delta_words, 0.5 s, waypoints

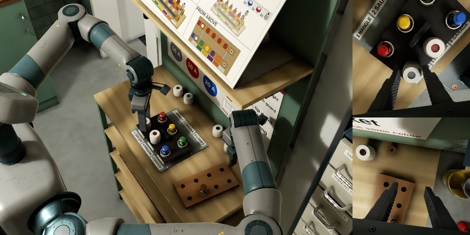R 196 1111 703, 7 100 5, 55 0 -84, 56. L -122 1133 923, 0 100 0, -16 0 -99, 48. Base. Camera 1202, -1 77 64, 100 1 0

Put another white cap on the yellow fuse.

R right 0 L right 12 up 25 away 12 ccw 4 tipright 1 B500500500
